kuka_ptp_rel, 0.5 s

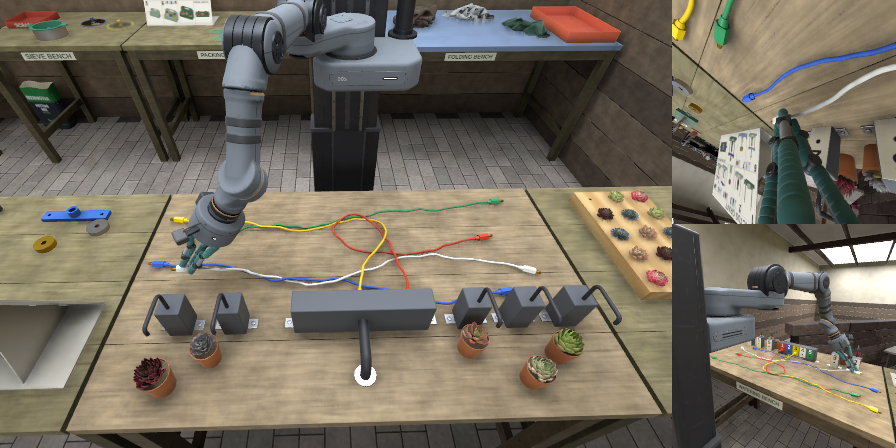R joints 53 -39 76 76 -79 42 -149, 583 -398 67, 5 -57 -82, -6 82 -58, 13. Torso joints 907. Base. Camera 1082 -66 719, -69 2 -72, 3 100 0

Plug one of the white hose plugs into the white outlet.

PTP_REL {A1 10.87, A2 -16.21, A3 -19.67, A4 21.92, A5 -11.99, A6 -7.47, A7 3.65}
GRIP(0.3)
